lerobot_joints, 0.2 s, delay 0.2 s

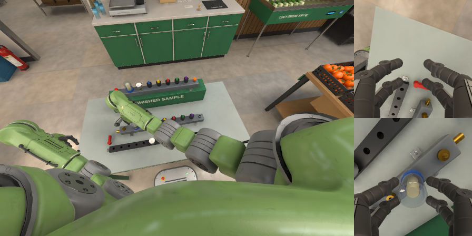R joints -46 43 4 48 141 117 136, 481 214 922, 0 1 -100, 64 77 0, 43, tips 19 -29 146, 18 29 146, -18 30 146, -18 -30 147. L joints 51 -6 54 65 119 149 -94, 354 528 971, 0 0 -100, 96 29 0, 33, tips 18 24 147, 18 -25 147, -18 -24 147, -18 24 147. Torso joints 804. Base. Head -10 62. Camera 97 -8 1632, 46 -9 -88, -18 -98 0
{"right_j1.pos": -45.6, "right_j2.pos": 43.3, "right_j3.pos": 4.0, "right_j4.pos": 48.4, "right_j5.pos": 141.0, "right_j6.pos": 117.2, "right_j7.pos": 136.1, "right_grip.pos": 34, "right_thumb_x.pos": 18.5, "right_thumb_y.pos": -29.5, "right_thumb_z.pos": 146.3, "right_index_x.pos": 18.4, "right_index_y.pos": 29.4, "right_index_z.pos": 146.3, "right_middle_x.pos": -18.4, "right_middle_y.pos": 29.6, "right_middle_z.pos": 146.0, "right_ring_x.pos": -18.4, "right_ring_y.pos": -30.0, "right_ring_z.pos": 146.7, "left_j1.pos": 50.5, "left_j2.pos": -6.1, "left_j3.pos": 54.2, "left_j4.pos": 65.0, "left_j5.pos": 119.5, "left_j6.pos": 148.8, "left_j7.pos": -94.4, "left_grip.pos": 26, "left_thumb_x.pos": 18.3, "left_thumb_y.pos": 24.4, "left_thumb_z.pos": 146.8, "left_index_x.pos": 18.4, "left_index_y.pos": -24.7, "left_index_z.pos": 146.9, "left_middle_x.pos": -18.4, "left_middle_y.pos": -24.3, "left_middle_z.pos": 146.6, "left_ring_x.pos": -18.4, "left_ring_y.pos": 24.0, "left_ring_z.pos": 146.5, "t1.pos": 804.2, "forward.pos": 0.0, "left.pos": 0.0, "turn_left.pos": 0.0, "pan.pos": -10.3, "tilt.pos": 61.9}

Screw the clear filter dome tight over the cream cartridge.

{"right_j1.pos": -45.7, "right_j2.pos": 42.1, "right_j3.pos": 7.3, "right_j4.pos": 45.5, "right_j5.pos": 141.1, "right_j6.pos": 116.4, "right_j7.pos": 86.0, "right_grip.pos": 34, "right_thumb_x.pos": 18.6, "right_thumb_y.pos": -29.9, "right_thumb_z.pos": 146.2, "right_index_x.pos": 18.4, "right_index_y.pos": 29.0, "right_index_z.pos": 146.0, "right_middle_x.pos": -18.4, "right_middle_y.pos": 29.6, "right_middle_z.pos": 147.0, "right_ring_x.pos": -18.4, "right_ring_y.pos": -29.7, "right_ring_z.pos": 146.7, "left_j1.pos": 50.5, "left_j2.pos": -6.0, "left_j3.pos": 54.2, "left_j4.pos": 65.0, "left_j5.pos": 119.5, "left_j6.pos": 148.8, "left_j7.pos": -94.4, "left_grip.pos": 26, "left_thumb_x.pos": 18.3, "left_thumb_y.pos": 24.5, "left_thumb_z.pos": 146.8, "left_index_x.pos": 18.4, "left_index_y.pos": -25.0, "left_index_z.pos": 146.9, "left_middle_x.pos": -18.4, "left_middle_y.pos": -24.4, "left_middle_z.pos": 146.5, "left_ring_x.pos": -18.4, "left_ring_y.pos": 23.6, "left_ring_z.pos": 146.2, "t1.pos": 804.2, "forward.pos": 0.0, "left.pos": 0.0, "turn_left.pos": 0.0, "pan.pos": -10.4, "tilt.pos": 61.8}
